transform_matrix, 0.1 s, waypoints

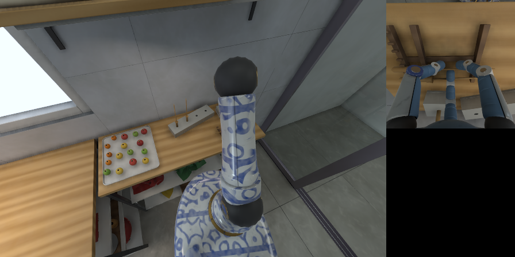R 474 -116 24, 3 3 -100, 26 96 4, 17, tips 0 -21 147, 18 10 147, -7 4 146. Base. Camera 13 144 698, 58 -6 -81, -10 -99 0
matrix: -0.964 0.263 0.034 0.474 0.264 0.964 0.027 -0.116 -0.025 0.035 -0.999 0.024; gripper: 0.017; thumb: 0.000 -0.021 0.147; index: 0.018 0.010 0.147; middle: -0.007 0.004 0.146
base: 0.000 0.000 0.000

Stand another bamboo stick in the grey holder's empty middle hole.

matrix: -0.962 0.272 0.030 0.474 0.273 0.961 0.035 -0.116 -0.019 0.042 -0.999 0.025; gripper: 0.000; thumb: 0.000 -0.019 0.147; index: 0.014 0.009 0.147; middle: -0.003 0.002 0.145
